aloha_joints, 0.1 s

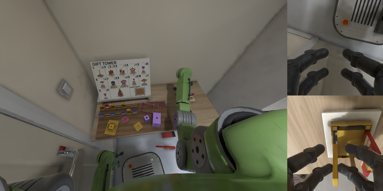R joints 24 4 55 49 113 124 114, 500 -493 947, -6 -40 -91, 99 -12 -1, 30, tips 18 -23 147, 18 23 147, -18 10 147, -18 -10 147. L joints -4 -53 32 89 23 -82 39, 196 190 678, 0 0 -100, -98 -20 0, 21, tips 18 18 146, 18 -18 147, -18 -18 147, -18 18 147. Torso joints 758. Base. Head -14 53. Camera 103 -19 1596, 58 -14 -80, -24 -97 0
[-0.066, -0.917, 0.565, 1.559, 0.405, -1.427, 0.675, 0.16, 0.018, 0.018, 0.146, 0.018, -0.018, 0.147, -0.018, -0.018, 0.147, -0.018, 0.018, 0.147, 0.420, 0.064, 0.957, 0.859, 1.981, 2.164, 1.991, 0.24, 0.018, -0.023, 0.147, 0.018, 0.023, 0.147, -0.018, 0.010, 0.147, -0.018, -0.010, 0.147, 0.758, 0.000, 0.000, 0.000, -0.242, 0.930]

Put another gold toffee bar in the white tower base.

[-0.067, -0.917, 0.565, 1.559, 0.405, -1.427, 0.675, 0.16, 0.018, 0.018, 0.146, 0.018, -0.018, 0.147, -0.018, -0.018, 0.147, -0.018, 0.018, 0.147, 0.437, 0.074, 0.949, 0.855, 2.009, 2.164, 1.982, 0.24, 0.018, -0.024, 0.147, 0.018, 0.023, 0.147, -0.018, 0.002, 0.143, -0.018, -0.003, 0.144, 0.758, 0.000, 0.000, 0.000, -0.242, 0.930]
